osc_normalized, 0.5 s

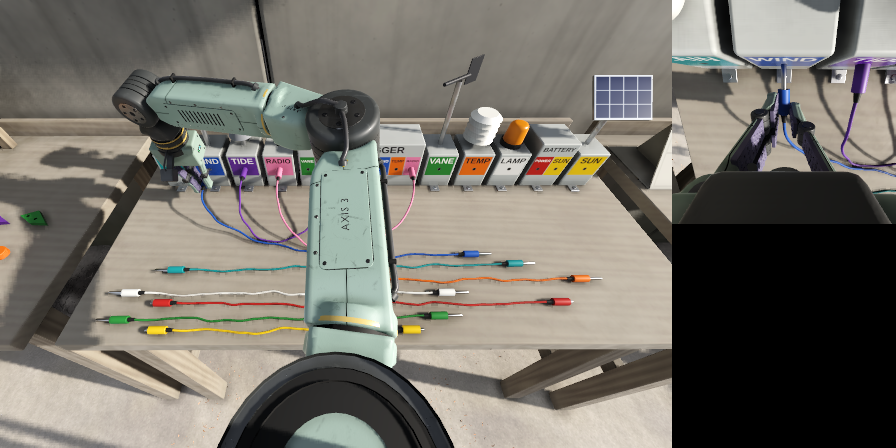R 774 323 71, 23 0 -97, 0 -100 0, 14. Base. Head 0 50. Camera 233 0 563, 64 0 -77, 0 -100 0

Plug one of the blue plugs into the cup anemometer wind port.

[0.139, -0.003, 0.015, 0.000, 0.000, 0.000, 1.00, 0.000, 0.000, 0.000, 0.000, 0.000]
